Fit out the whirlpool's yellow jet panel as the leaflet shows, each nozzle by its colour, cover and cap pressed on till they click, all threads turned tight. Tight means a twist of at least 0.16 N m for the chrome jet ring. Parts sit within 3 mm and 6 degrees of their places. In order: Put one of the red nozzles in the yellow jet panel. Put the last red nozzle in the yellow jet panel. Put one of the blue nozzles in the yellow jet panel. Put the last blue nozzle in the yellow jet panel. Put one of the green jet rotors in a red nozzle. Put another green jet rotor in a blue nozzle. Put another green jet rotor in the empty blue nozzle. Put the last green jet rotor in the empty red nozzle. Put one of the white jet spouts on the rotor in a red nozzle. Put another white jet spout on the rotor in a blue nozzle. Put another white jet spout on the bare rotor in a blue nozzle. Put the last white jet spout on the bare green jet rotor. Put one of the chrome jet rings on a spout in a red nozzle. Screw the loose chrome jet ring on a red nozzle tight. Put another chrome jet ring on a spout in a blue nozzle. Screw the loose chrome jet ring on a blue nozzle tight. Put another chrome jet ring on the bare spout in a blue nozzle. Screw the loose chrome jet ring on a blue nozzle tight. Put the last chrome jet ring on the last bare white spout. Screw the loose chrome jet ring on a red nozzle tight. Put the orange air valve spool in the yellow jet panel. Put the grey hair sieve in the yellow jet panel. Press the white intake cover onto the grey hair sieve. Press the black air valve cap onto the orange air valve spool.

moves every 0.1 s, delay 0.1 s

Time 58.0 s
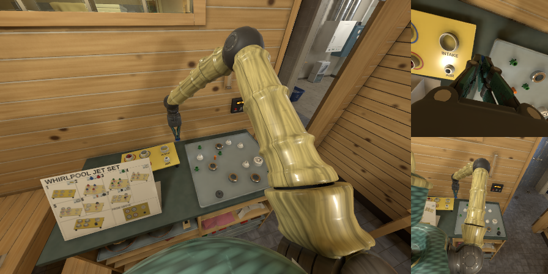C540 R445644426500600500596500528006e522515365 E478540

R448499484e463508494
R447500483e462509493
R447500484e463510492
R447500484e462512491
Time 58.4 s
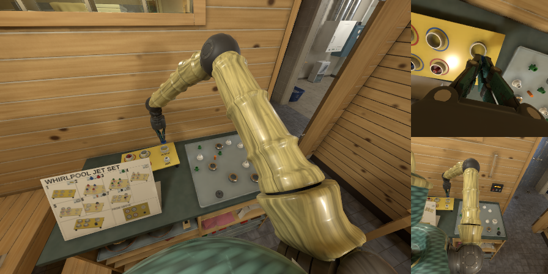C540 R422644419500600500596500528006e506519362 E478540

R448502484e462515491
R451507485e464518492
R456512487e467521493
R466519490e472523495
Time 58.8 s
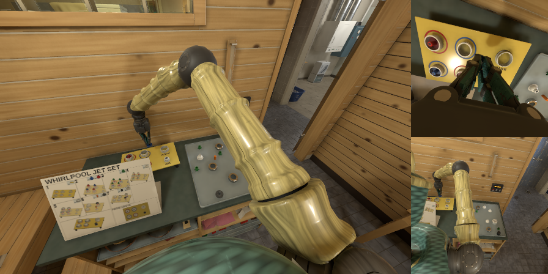C540 R402647413500600500596500528006e490527359 E478540

R476522493e479521497
R486520495e486516499
R493514498e494510500
R497506499
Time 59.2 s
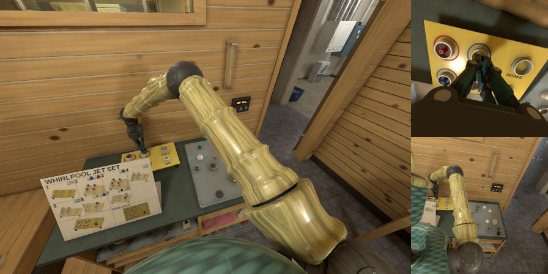C540 R394655411500600500596500528006e484535358 E478540

hold
R501500500
hold
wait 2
R500500500
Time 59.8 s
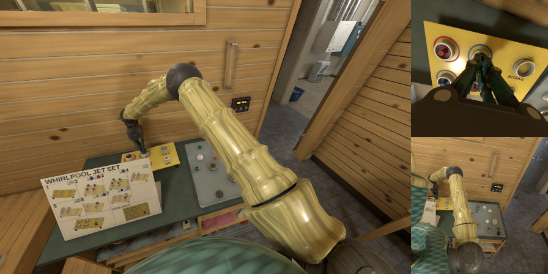C540 R394655411500600500596500528006e484535358 E478540

R501500501
hold
hold
R500500499
hold
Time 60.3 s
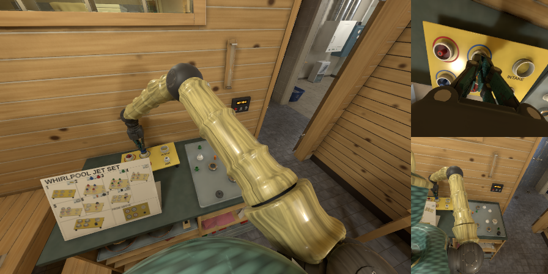C540 R394656411500600500596500528006e484535358 E478540

hold
R500501500
R500503500
R500504499
R500506499
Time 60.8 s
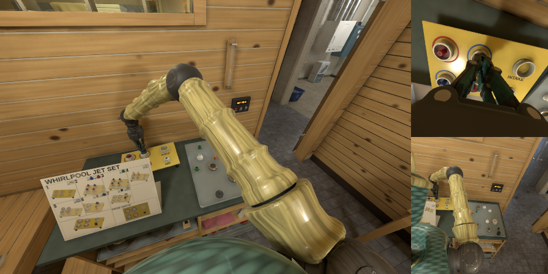C540 R394656411500600500596500528006e483535358 E478540

R500508500
R500510500
R500510500
R500511500
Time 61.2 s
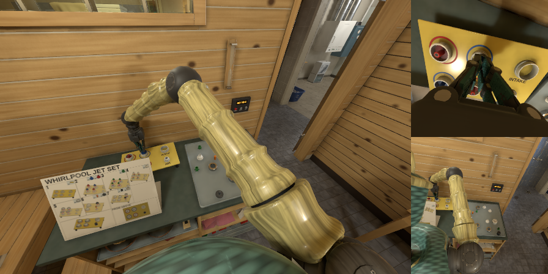C540 R394660411500600500596500528006e483538358 E478540

R500510500
R499508499
R500505500
R500503500
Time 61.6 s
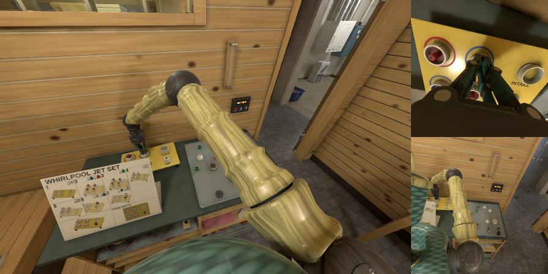C540 R394664411500600500596500528006e482540359 E478540

hold
hold
R500502500500500499536
hold
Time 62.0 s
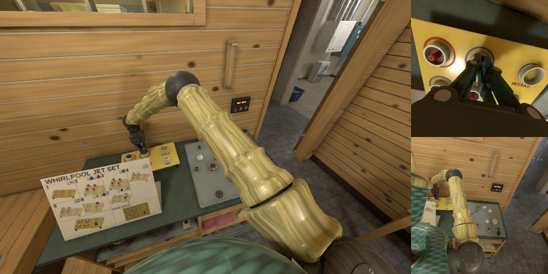C540 R394664411500600500596500528006e481541359 E478540

hold
hold
hold
hold
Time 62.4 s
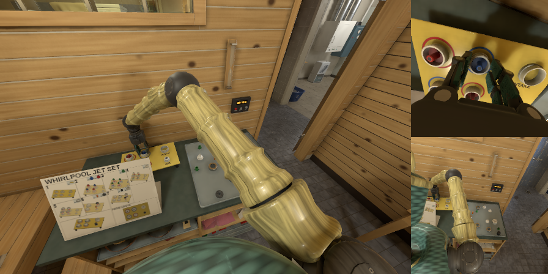C540 R394665411500600500596500528042e481541358 E478540

hold
hold
R500493499
R501486499
R505477498
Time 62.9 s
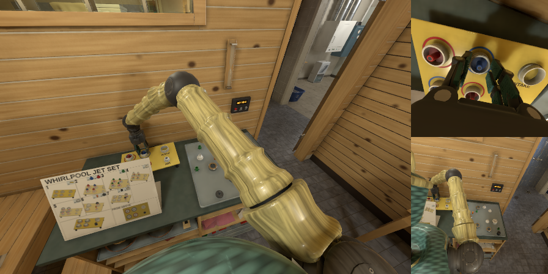C540 R394664411500600500596500528042e481540358 E478540

R511473496e515476500
R521471494
R532475492499500500506
R542483489
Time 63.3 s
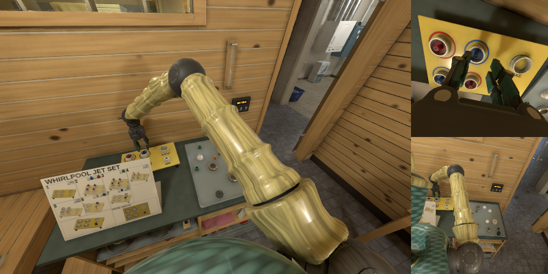C540 R401652409500600500596500528042e490526358 E478540

R548491487
R552497486e536470501
R554499486e537473501
R554500485e536475499
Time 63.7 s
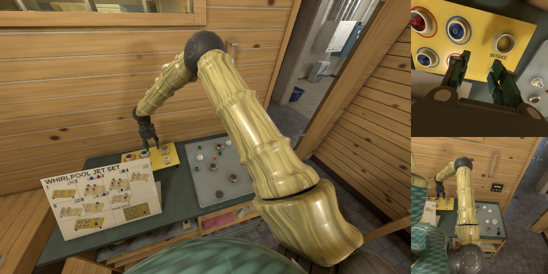C540 R421649404500600500596500528048e505512358 E478540

R554500485e535476498
R554500485e534478497
R554500486e534479496
R554501486e533481495
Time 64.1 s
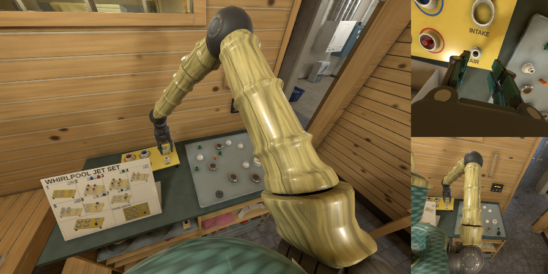C540 R442648398500600500596500528048e517504357 E478540

R553501486500500500500e533482495
R553503486e532485495
R551506486e528489496
R546515488e520496499
